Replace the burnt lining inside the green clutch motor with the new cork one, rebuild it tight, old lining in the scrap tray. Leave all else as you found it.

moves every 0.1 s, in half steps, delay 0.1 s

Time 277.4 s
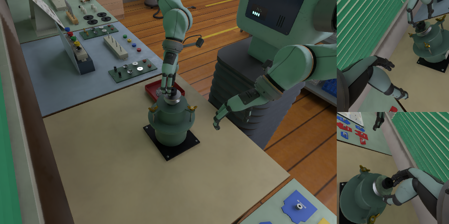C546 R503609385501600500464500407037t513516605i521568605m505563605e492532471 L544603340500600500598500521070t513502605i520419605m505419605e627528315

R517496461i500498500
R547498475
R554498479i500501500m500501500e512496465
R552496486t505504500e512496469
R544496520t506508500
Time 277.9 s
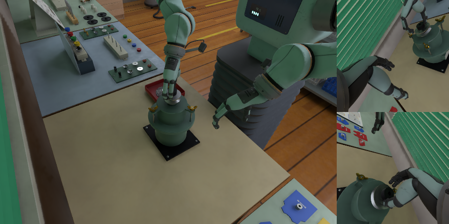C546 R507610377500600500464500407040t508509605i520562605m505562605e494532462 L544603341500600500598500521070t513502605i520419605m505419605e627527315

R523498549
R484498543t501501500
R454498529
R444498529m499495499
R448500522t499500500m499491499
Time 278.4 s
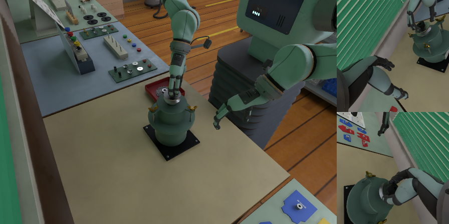C546 R508609383500600499465500406038t513516605i520564606m506570606e493532468 L545603341500600500598500521070t513502605i520419605m505419605e627527315

R459500487i498492499
R473496458i499493499m500499500
R488496466i500498500m500501500
Ri500501500
Ri500501500
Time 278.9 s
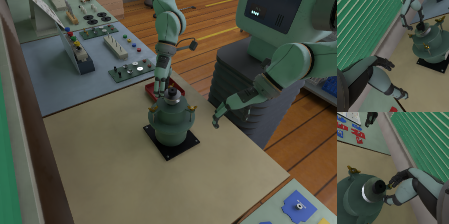C546 R499609379501600500464500407033t512516605i520561605m505562605e493532466 L544603341500600500598500521070t513502605i520419605m505419605e627527315

R501496504i500501500
hold
hold
R501496504
hold
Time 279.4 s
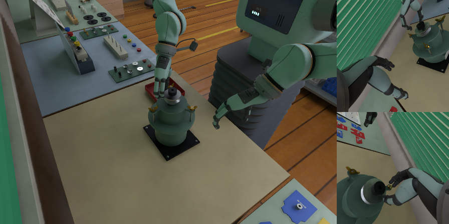C546 R499609379500600500464500407034t512516605i520563605m505563605e493532466 L544603341500600500598500521070t513502605i520419605m505419605e627527315

hold
R501498504
hold
hold
R519496501
R543496495
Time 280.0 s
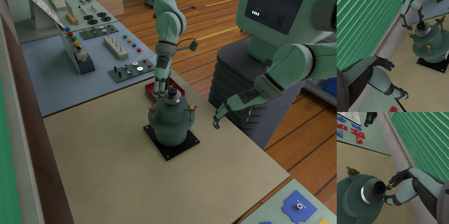C546 R499609379500600500464500407034t512516605i520563605m505563605e493532466 L544603341500600500598500521070t513502605i520419605m505419605e627527315

R554498486e511498467
R554498477t503501500
R548496500t506505500
R537496539t505507499
R504498549t501502500 L501498502
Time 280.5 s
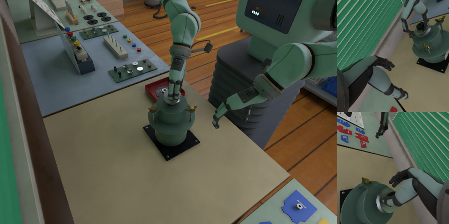C546 R511609377500600500464500407036t512514605i520563605m505563605e495532461 L544603341500600500598500521070t513502605i520419605m505419605e627527315

R466498533
R448498528
R443500532m498492499
R450500509t499500500m498491499
R465498469i498490500m500497500
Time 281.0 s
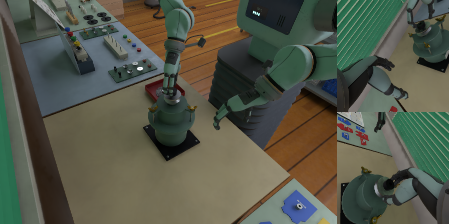C546 R504609385500600500465500407039t513516605i521571606m506565606e492531471 L545603340500600500598500521070t513502605i520419605m505419605e627527315

R499496456i499496500e514496450
R537498470i500499500m500501500e513498459
R552496478m500501500
R554496477
R547496503t505506500
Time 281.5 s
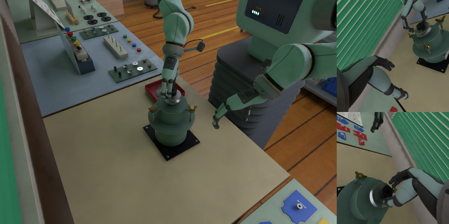C546 R506609378500600500464500407039t508511605i520562605m505562605e494531463 L544603341500600500598500521070t513502605i520419605m505419605e627527315

R536498541t504506500
R502498549t501502500
R466498533
R447498526
R445500531m498492498
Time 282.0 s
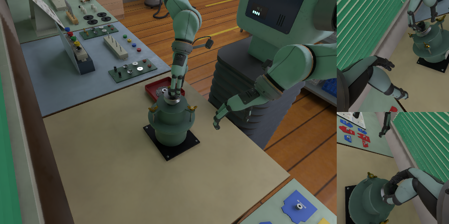C546 R510609382500600499465500406037t513517605i520562605m507570607e493531466 L545603341500600500598500521070t513502605i520419605m505419605e627527315

R450500509t500499500m499490498
R463498469i498490499m500497499
R497496457e514498450
R535496471i500499500m500502501
R552496478
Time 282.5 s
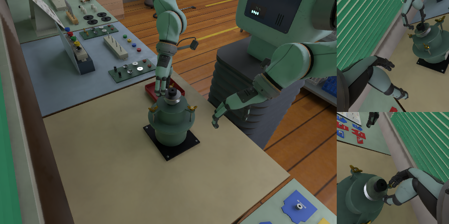C546 R500610380501600500464500407033t513516605i520561605m505561605e493531465 L544603342500600499598500521070t513502605i520419605m505419605e627527315

R555496475i500502500
R549496502t504506500i500501500
R534498542t502506499
R501498552t501502500
R467498535
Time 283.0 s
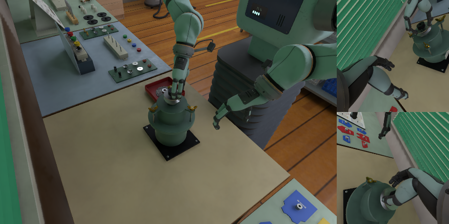C546 R513609379500600500464500407034t513516605i520563605m505563606e494531462 L545603341500600500598500521070t513502605i520419605m505419605e627527315

R449498526t500499500
R444498529m498491498
R450500507m499490498
R465498469i498490500m500496499e510498464
R497496457i499496500m500499500
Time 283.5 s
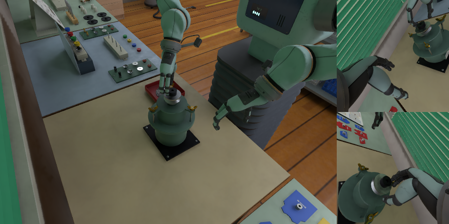C546 R502610384501600500464500407036t513516604i520566605m505562605e492530470 L544603341500600500598500521070t513502605i520419605m505419605e627527315

R535496471i500499500m500501500
R554498479
R554496477t501502500i500501500m500501500
R546496501t504506500
R534498542
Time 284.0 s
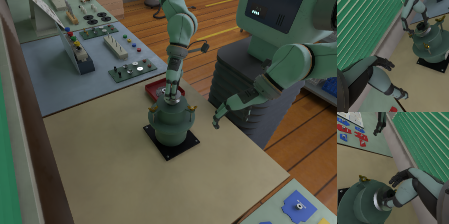C546 R509610376501600500464500407038t511512604i520562605m505562605e495531460 L544603341500600500598500521070t513502605i520419605m505419605e627527315

R503498551
R467498535
R447498526
R442498530m498492499e495490531
R450500509t500499500m498490498
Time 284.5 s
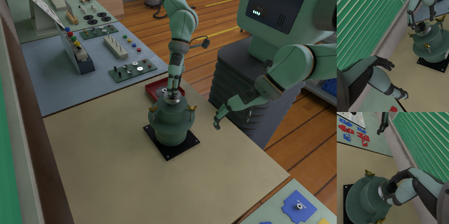C546 R507609383501600499465500406040t513516604i521568606m507570606e493530468 L545603340500600500598500521070t513502605i520419605m505419605e627527315

R463498469i498490499m499497499
R480496460i500496499
R496496478i500499500m501501501
Ri500501500
hold
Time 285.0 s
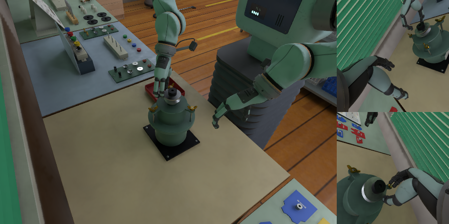C546 R499610379501600500464500407033t513516604i520561605m505562605e494530465 L544603341500600500598500521070t513502605i520419605m505419605e627527315

R501496504
R517496501
R541498496
R552498486
R554496477t502502500
